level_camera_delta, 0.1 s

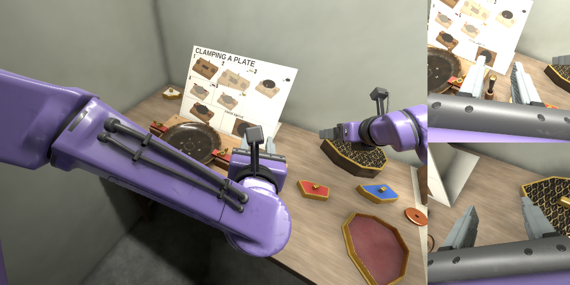R 366 394 419, -4 72 70, 100 0 5, 66. L 97 307 298, 21 25 94, 98 1 -22, 40. Base. Head 3 46. Camera 551, 0 72 70, 100 0 0

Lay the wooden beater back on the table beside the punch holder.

done
